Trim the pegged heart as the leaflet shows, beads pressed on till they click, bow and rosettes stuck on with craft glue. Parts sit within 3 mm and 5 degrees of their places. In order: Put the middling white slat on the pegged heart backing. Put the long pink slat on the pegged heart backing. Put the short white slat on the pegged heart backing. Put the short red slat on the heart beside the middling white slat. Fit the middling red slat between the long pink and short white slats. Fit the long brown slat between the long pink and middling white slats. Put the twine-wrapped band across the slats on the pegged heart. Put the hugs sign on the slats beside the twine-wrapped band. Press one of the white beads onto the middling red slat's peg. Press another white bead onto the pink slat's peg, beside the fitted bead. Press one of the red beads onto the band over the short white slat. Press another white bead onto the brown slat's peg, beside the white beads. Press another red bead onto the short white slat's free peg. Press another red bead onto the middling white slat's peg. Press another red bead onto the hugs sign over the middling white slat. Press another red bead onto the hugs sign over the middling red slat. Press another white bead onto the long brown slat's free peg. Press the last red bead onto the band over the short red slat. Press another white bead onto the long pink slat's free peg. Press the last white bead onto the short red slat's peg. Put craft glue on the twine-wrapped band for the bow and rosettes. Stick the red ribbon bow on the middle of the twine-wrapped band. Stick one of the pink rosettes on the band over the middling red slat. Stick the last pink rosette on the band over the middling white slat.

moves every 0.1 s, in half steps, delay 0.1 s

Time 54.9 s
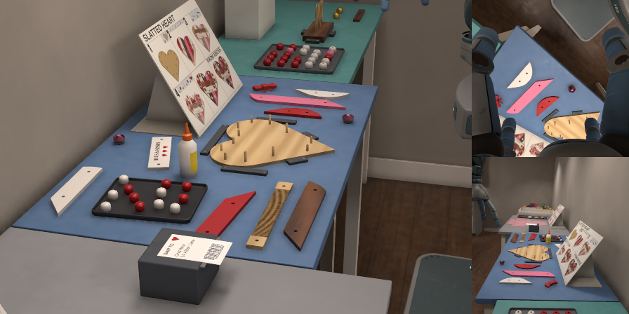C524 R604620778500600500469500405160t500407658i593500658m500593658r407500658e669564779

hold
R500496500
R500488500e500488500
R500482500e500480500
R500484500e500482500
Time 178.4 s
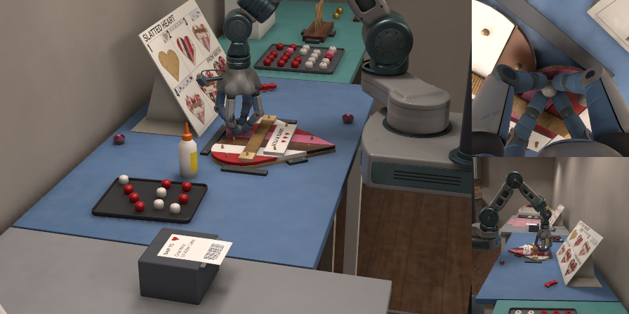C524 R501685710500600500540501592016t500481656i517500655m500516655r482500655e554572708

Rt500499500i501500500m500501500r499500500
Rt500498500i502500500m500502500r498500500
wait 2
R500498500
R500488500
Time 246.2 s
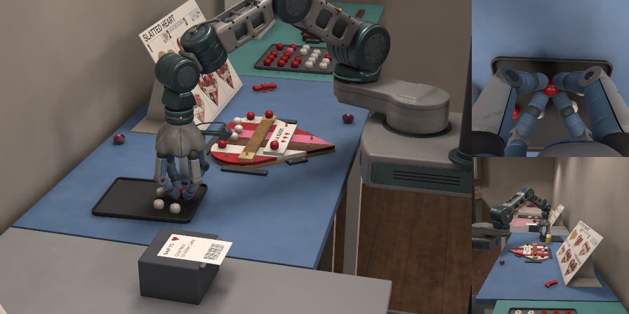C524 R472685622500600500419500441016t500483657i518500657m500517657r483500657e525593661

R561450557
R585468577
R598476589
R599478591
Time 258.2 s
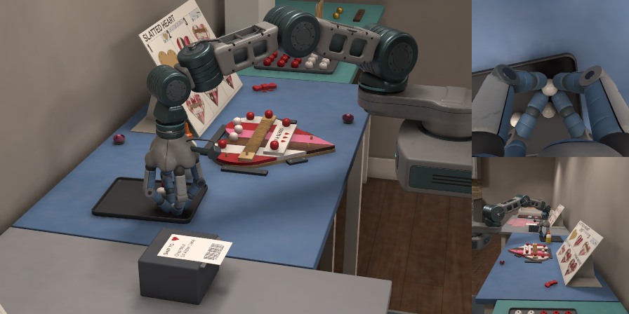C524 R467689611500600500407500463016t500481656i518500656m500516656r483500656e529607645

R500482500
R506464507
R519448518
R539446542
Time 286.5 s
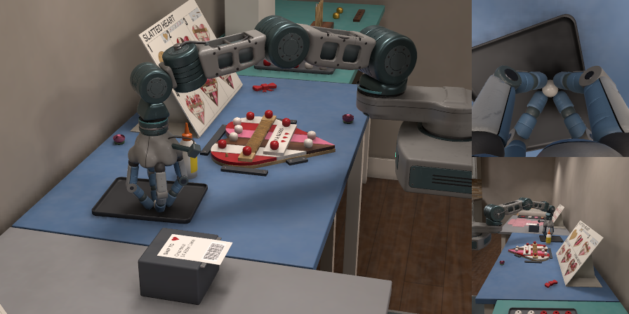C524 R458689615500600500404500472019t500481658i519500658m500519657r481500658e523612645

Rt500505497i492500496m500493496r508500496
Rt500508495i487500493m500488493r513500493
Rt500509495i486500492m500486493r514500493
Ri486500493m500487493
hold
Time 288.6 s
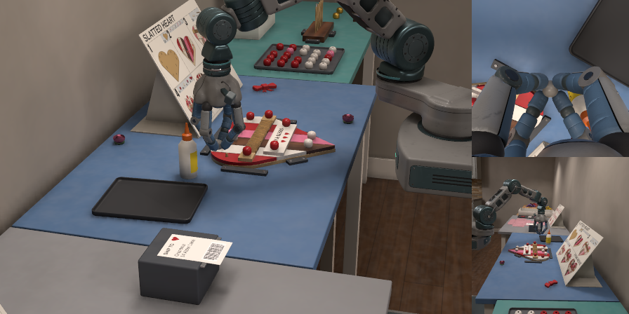C524 R490671653499600500414499550016t500483657i517500657m500517657r482500657e553581676

R515540609501550498500
R511538580500536500500
R504536543500518500500
R501526513
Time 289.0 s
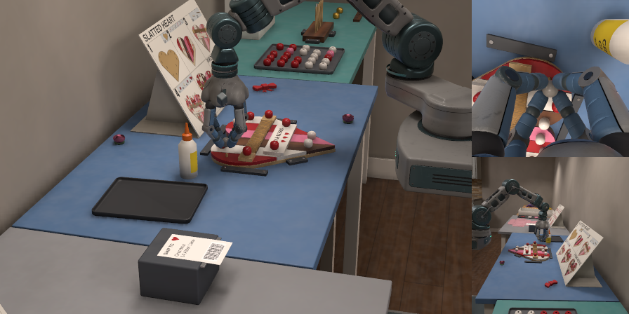C524 R493679673500600500434500575016t500483657i517500657m500517657r482500657e557582687

hold
hold
hold
R501502498
R501506498
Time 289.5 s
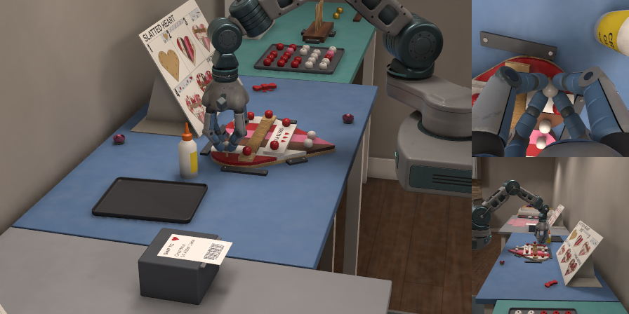C524 R493681674500600500434500575016t500483657i517500657m500517657r482500657e556583688

R501510498
R500510500
R500510500
R500508500
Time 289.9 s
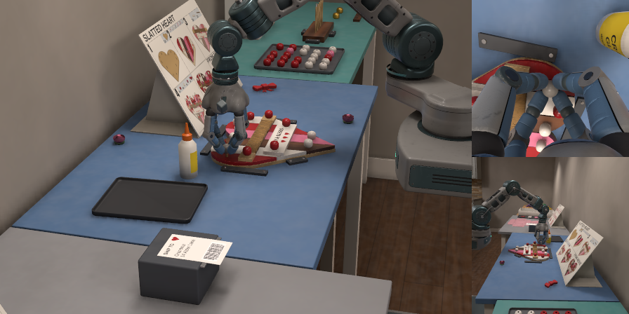C524 R493683674500600500434500575016t500483657i517500657m500517657r482500657e555583688

R500506500
hold
hold
R500500500
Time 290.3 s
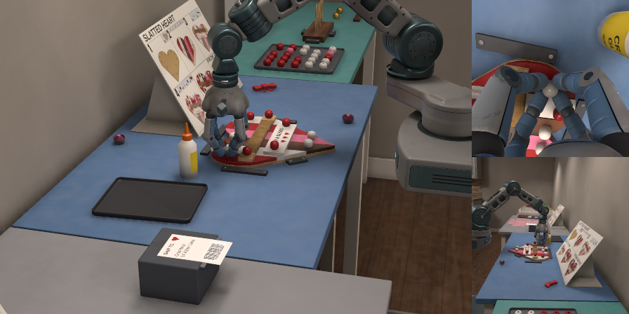C524 R493685674500600500434500575016t500483657i517500657m500517657r482500657e555584688

hold
R500502500t500509496i484500492m500485492r516500492
R500508500t500511495i481500490m500482491r518500490
R500514500t500511494m500482490r519500490
R500514500
R500516500
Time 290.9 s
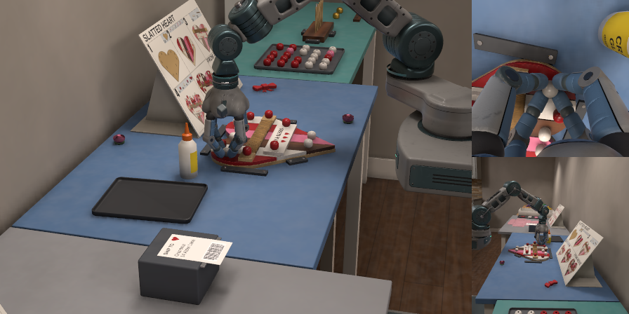C524 R493685674499600500434500575015t500483657i517500657m500517657r483500657e555584688

R500516500
R500516500
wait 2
R500506500
R500500500t500508497i486500493m500487494r514500493
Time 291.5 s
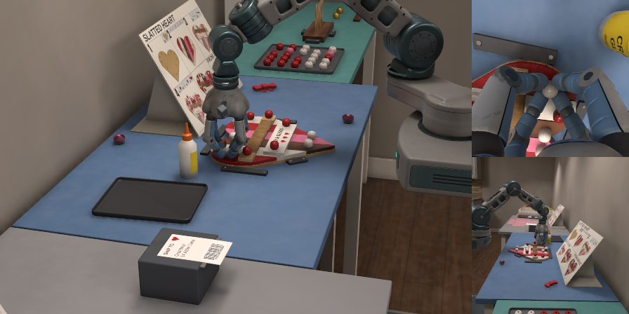C524 R493686674499600500434499575015t500483656i517500657m500517656r483500657e554584687

R500498500t500503499i495500498m500495498r505500498
Rt500499500i501500500m500501500r499500500
Rt500497500i503500500m500503500r497500500
Rt500496499i504500499m500504499r496500499
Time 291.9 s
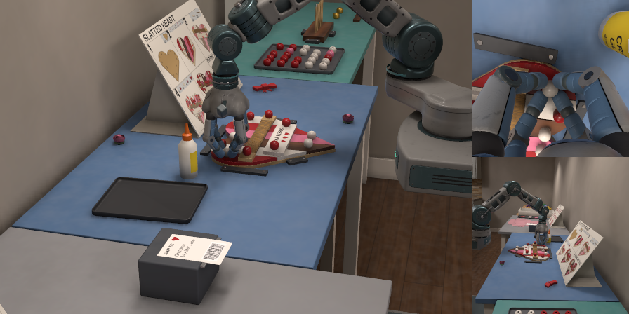C524 R493685674500600500434500575018t500481657i518500658m500519657r481500657e555584688

hold
Rt500498500i504500500r497500500
Rt500498501m500502501
R500498500t500498501m500502501r498500501
R500488500i502500501m500502501
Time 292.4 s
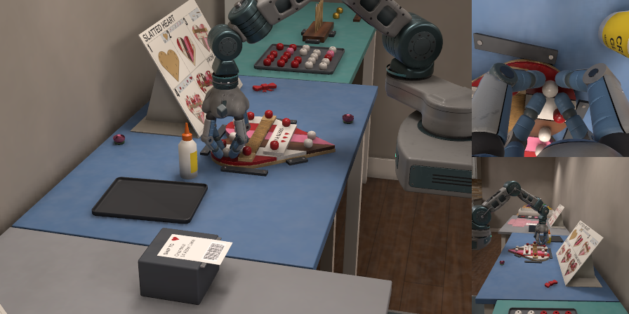C524 R493685674500600500434500575025t500478657i523500657m500522656r477500657e555584688

R501476498502502501500t500493500i507500500m500507500r493500500
R510458487508508512500t500482500i519500500m500519500r481500500
R519450469516514524500t500472500i529500500m500529500r471500500
R532456452527520539500t500477500
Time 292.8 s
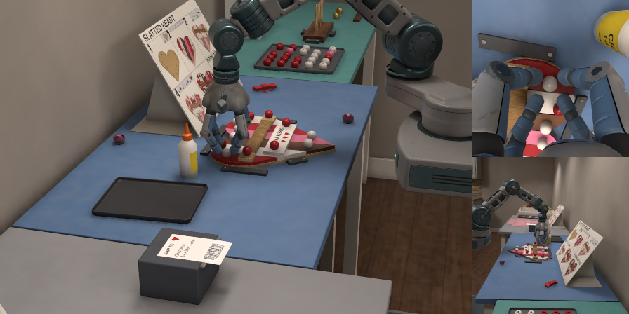C524 R494681673497600502436496576040t500470657i529500657m500529657r471500657e558581687

R536470441536526551500t500486500
R532480437536528560500
R521482442534526565500e541516402
R504488448532524566500
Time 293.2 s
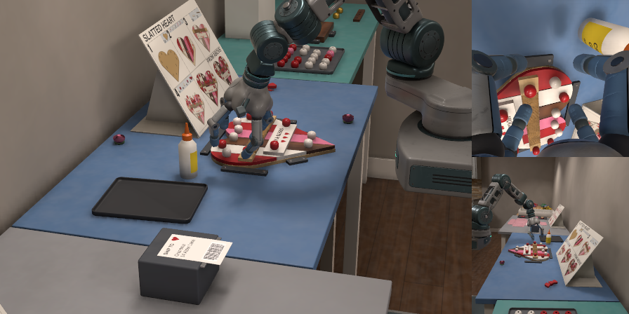C524 R499673662467591526457461581087t500447657i553500658m500552657r447500657e572575673

R488492450529524568500
R469498453528520571500
R457502457527516573500
R452504464523512567500
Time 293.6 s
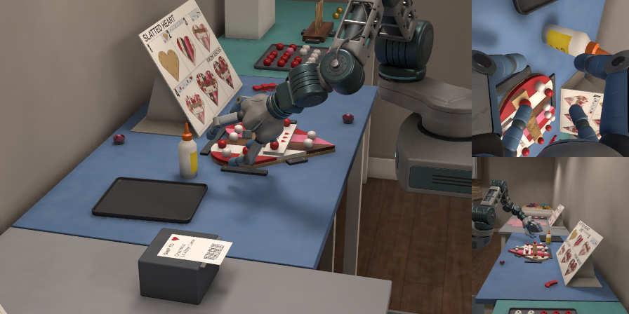C524 R496671653437560550496434575088t500446657i554500657m500553657r447500657e572586650

R454506471519508559500
R464506481514504545500
R479504487510502530500
hold
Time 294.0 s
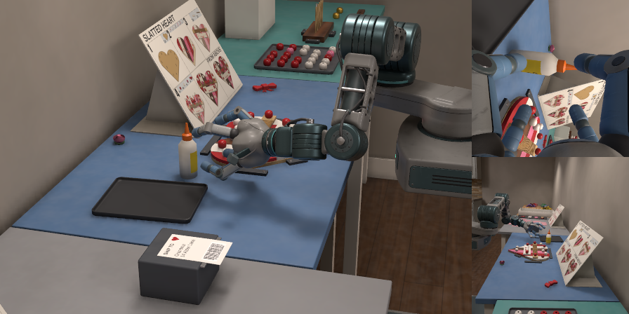C524 R487670647424523560530430565088t500446657i554500657m500553657r447500657e566609629

R498500495
hold
hold
Re489488474
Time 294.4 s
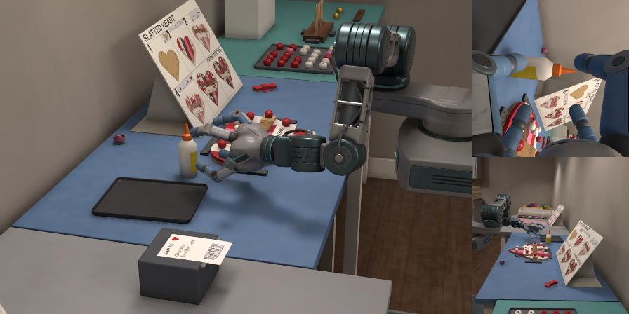C524 R486670647423518561534430563088t500446657i554500657m500553657r447500657e562609622

Re489488474
Re491490479
Re492492482
Re492492482
Re492492482
R497502503
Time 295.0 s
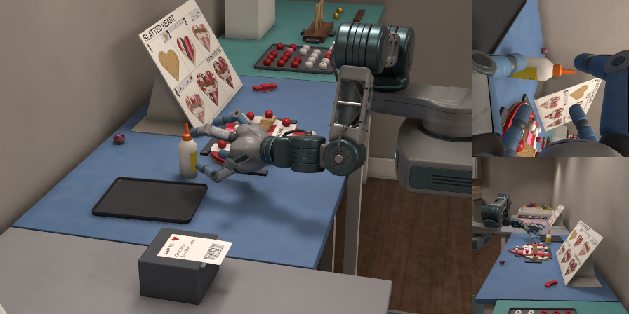C524 R486670646423518561534430563088t500446657i554500657m500553657r447500657e562609622

R490508509
R477516519e476510501
R467520530
R459520533
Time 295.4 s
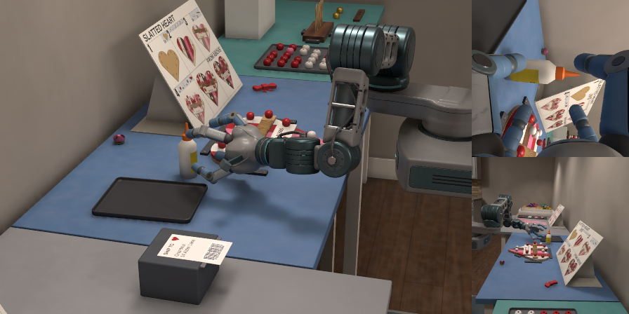C524 R482672649423517561534430563088t500446657i554500657m500553657r447500657e560610622

R461514534
R465508527
R474504522
R483502515
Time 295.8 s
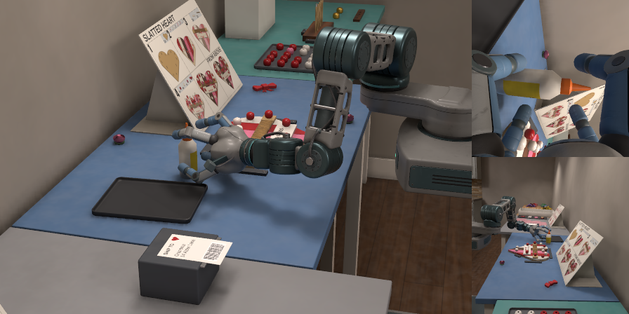C524 R475675655423518561534430563088t500446657i554500657m500553657r447500657e553612625

R493500508
hold
R500500500
Rt500505500i495500500m500495500r505500500
hold
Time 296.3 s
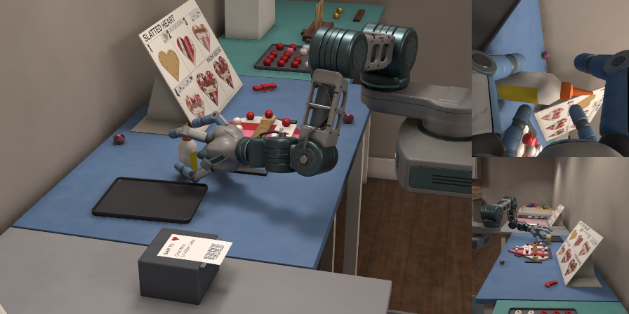C524 R473675657423518561534430563088t500447657i554500657m500553657r447500657e552613627

Rt500505500i495500500r505500500
Rt500505500i495500500m500495500r505500500
Rt500505500i495500500m500495500r505500500
Rt500505500i495500500m500495500r505500500
Rt500505500i495500500m500495500r505500500
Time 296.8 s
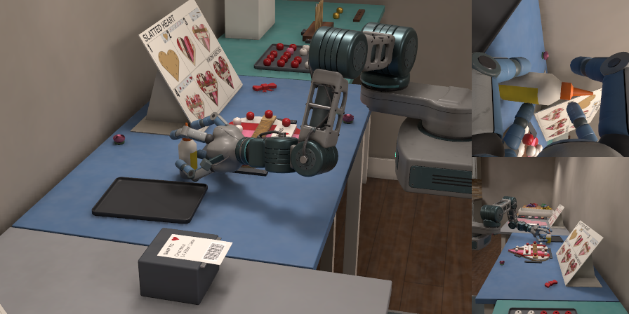C524 R473675657423518561534430563074t500454657i547500658m500547657r453500657e552613627

Rt500505500i495500500m500495500r505500500
Rt500505500i495500500m500495500r505500500
Rt500505500i495500500m500495500r505500500
Rt500499500i495500500m500495500r500500499
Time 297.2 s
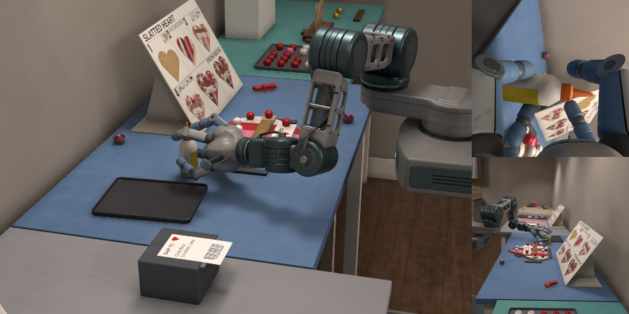C524 R473675657423518561534430563063t500459658i541500658m500541657r458500658e552613627

Rt500499500i495500500m500495500r499500500
Ri495500500m500495500
Ri495500500m500496500
Ri495500500m500496500
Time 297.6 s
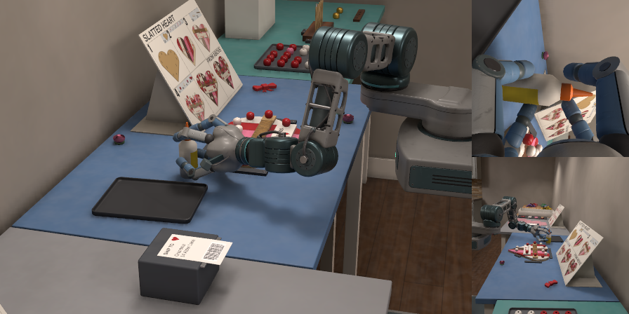C524 R473675657423518561534430563058t500459658i536500658m500535657r458500657e552613627

Ri495500500m500496500
Ri495500500m500496500
Ri495500500m500496500
Ri495500500m500496500
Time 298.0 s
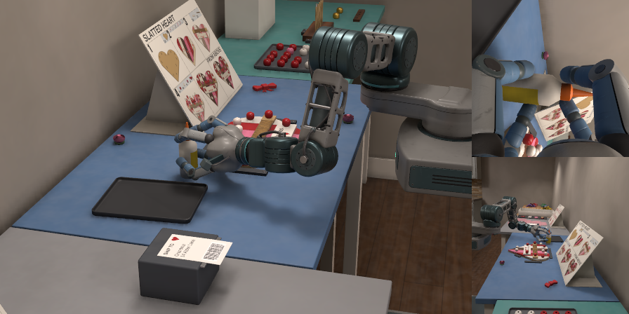C524 R473675657423518561534430563053t500459658i530500657m500531657r458500658e552613627

Ri495500500m500496500
Ri495500500m500495500
Rt500504499i495500498m500496498r506500499
Rt500508498i491500495m500491496r511500497
Rt500510497i486500493m500487494r515500496
Rm500487494
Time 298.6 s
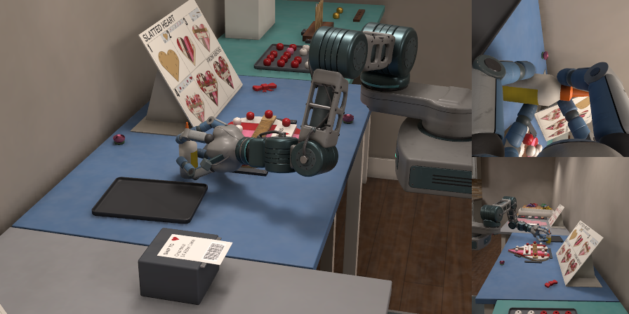C524 R473675657423518561534430563048t500461657i525500658m500527657r459500657e552613627

hold
hold
Rm500488495
Ri488500495
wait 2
R500486500
R501470503503500499500
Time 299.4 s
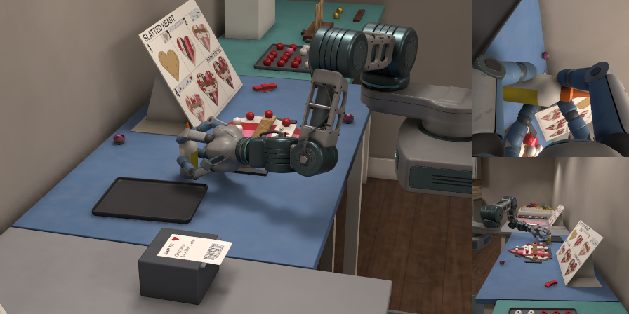C524 R473675657423518561534430563046t500462657i525500657m500526657r460500657e552613627

R506450511513496490500
R513440520524492477500
R521454534538486465500
R525478545548482455500
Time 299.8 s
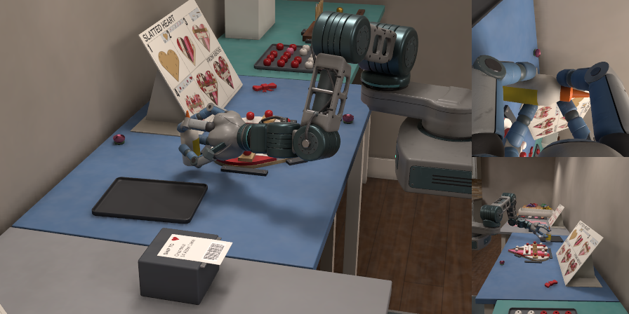C524 R474667659422519560526422558046t500462657i525500657m500526657r460500657e554603630

R526496547554478451500
R526500549554478451500
R526500547555476453500
R527500550555476453500
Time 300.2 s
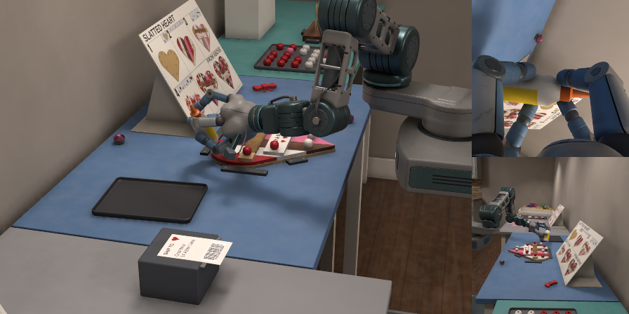C524 R480664668421524556489404526046t500462657i525500657m500526657r460500657e557593637

R527500550555476453500
R527500550555474455500i488501495m501489496r513501496e511472532
R528500548556472456500
R528502548556472456500i488501495m501489496r513501496
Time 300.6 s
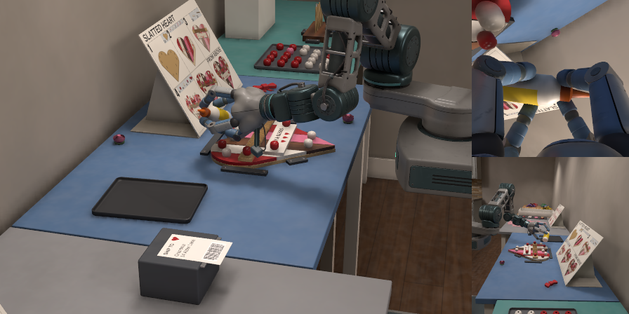C524 R485664678419529551457412482046t500462657i525500657m500526657r460500657e558587642

R526502547556470458500i489501495m501488495r513501496
R526500547558470458500i489501495m501488495r513501496
R527500550557468460500i489501495m501489495r513501496
R527500550557466460500i489501495m501489495r513501496e564486603
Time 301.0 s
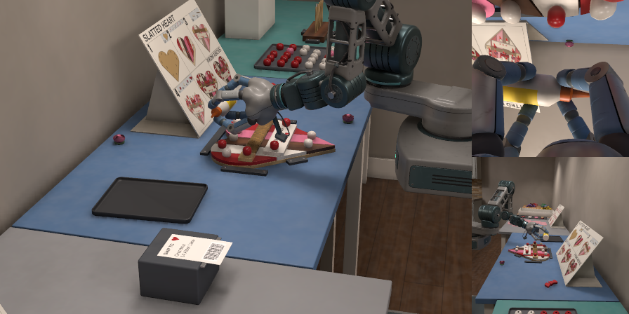C524 R491665688419534547442445440046t500462657i525500657m500526657r460500657e559583648

R529500551558466463500i489501496m501489496r513501496e584488620
R530498549558464463500i489502496m502489496r513502496e569486597
R527500545557462465500i489502496m502489496r513502496e546480572
R525502546557462465500i489502495m502489495r513502496e536482562
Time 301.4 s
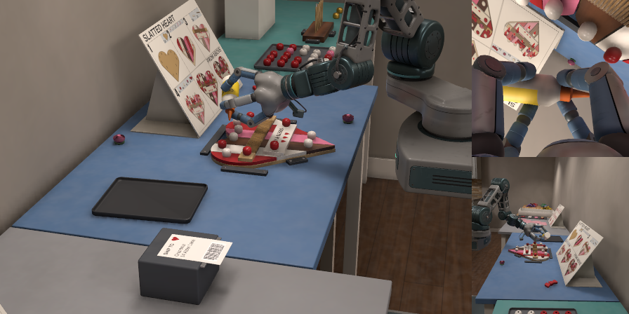C524 R497665698418539542451491413046t500462657i525500657m500526657r461500657e572580668

R527502550558462467500i489502495m502488495r513502496e535482559
R528500548558460467500i488502495m502488495r513502496e536480560
R528500548558460467500i489502495m502489495r513502496e536478560
R527502550558460469500i489502495m502489495r513502496e538480561
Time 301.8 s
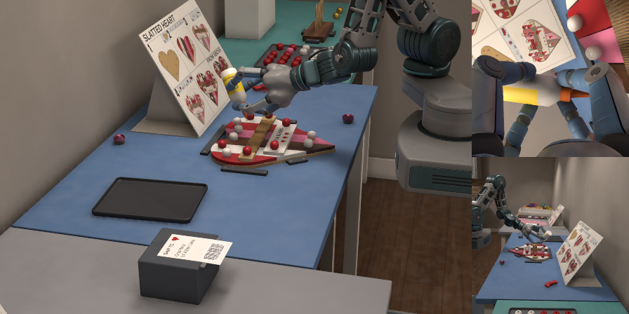C524 R503666708417543536481538410046t500462657i525500657m500526657r461500657e580576680

R525506546553462474500i489502495m502489495r513502496e533484556
R522512541548466478500i489502496m502489496r513502496e525494546
R514522525532476485500i489502496m502489496r513502496e508504529
R506528511i489502496m502489496r513502496e498518510
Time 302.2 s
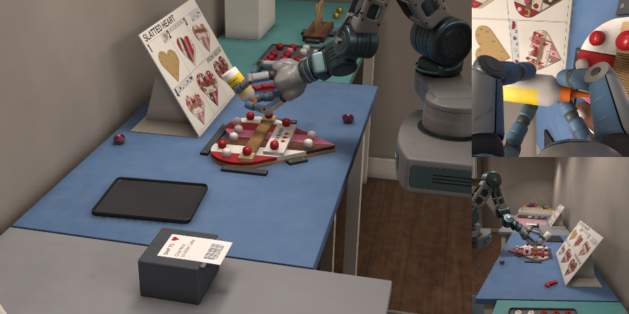C524 R508667717417546531513570430046t500462657i524500657m500526656r461500657e586573691

R502518501i488502495m502488495r513502496
R501508498i488502495m502488495r513502496
R500500500500500500500i488502495m502488495r513502496
Ri488502495m502488495r513502496
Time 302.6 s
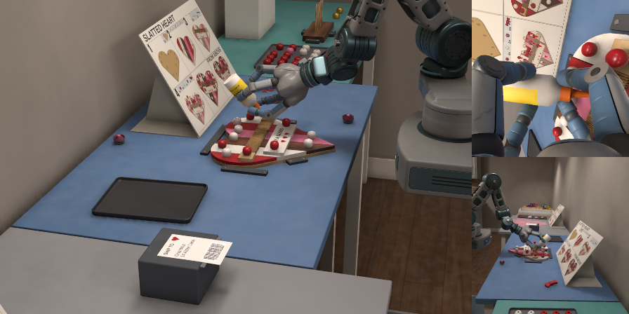C524 R509671718417547529519574435046t500462657i525500657m500526657r461500657e586576692

Ri488502495m502488495r513502496
R501504498i488502495m502488495r513502496
R503510499i488502495m502488495r513502496
R502516501500498500500i488502495m502488495r513502496e499516497
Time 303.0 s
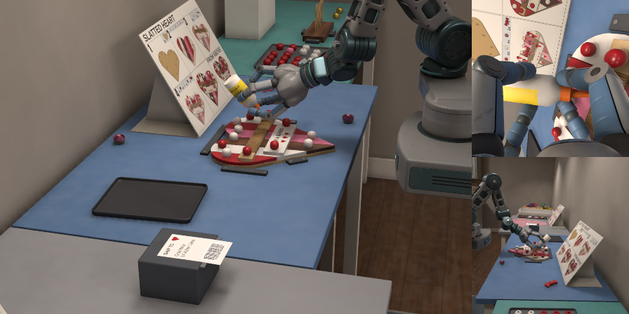C524 R509672718417547529519574435046t500462657i525500657m500526657r461500657e585576692

R502520501i488502495m502488495r513502496e499520497
R504520501i488502495m502488495r513502496e493520495
R501520498i488502495m502488495r513502496e493516497
R500512500i488502495m502488495r513502496
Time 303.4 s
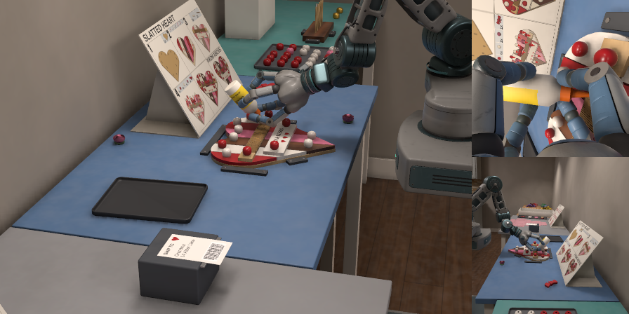C524 R509676718417547529519574436046t500462657i525500657m500526657r461500657e584580692

Ri488502495m502488495r513502496
Ri488502495m502488495r513502496
Ri488502495m502488495r513502496
Ri488502495m502488495r513502496
Ri488502495m503488495r513502496
R498494499i488502495m503488495r513502496
R499482497i488502495m503488495r513502496
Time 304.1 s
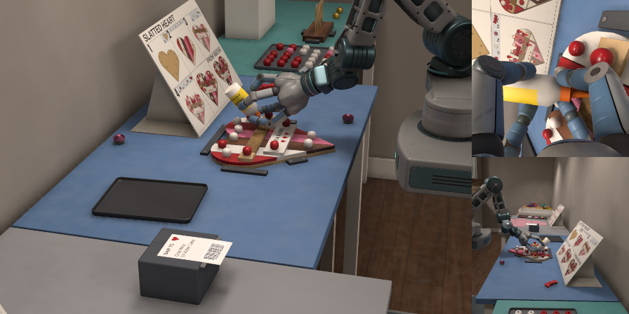C524 R509677718417547529520574436046t500462657i524500657m500526657r460500657e583581692

R496478479492504503500i488502495m503488495r512503496
R490486451483510506500i488503495m503488495r512503496
R484496431477514508500i488503495m503488495r512503496
R484502433479514509500i488503495m503488495r512503496
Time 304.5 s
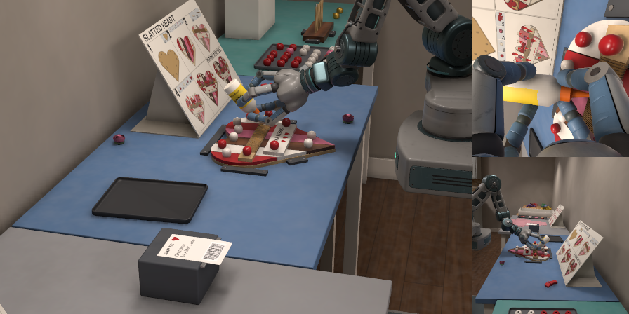C524 R508674714417547529516570431046t500462657i524500657m500526657r460500657e586579689

R491508453484510507500i488503495m503488495r512503496
R496516477i488503495m503488495r512503496
R499516493i488503495m503488495r512503496
Ri488503495m503488495r512503496
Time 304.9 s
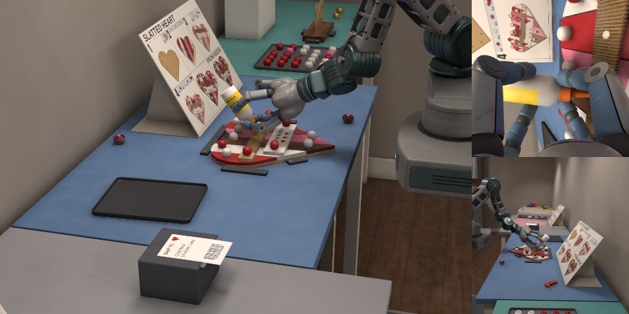C524 R506676704417547529508562422046t500462657i524500657m500526657r460500657e586583682

R500502500i488503495m503488495r512503496
Ri488503495m503488495r512503496
Ri488503495m503488495r512503496
Ri488503495m503488495r512503496
R500494500i488503495m503488496r512503497
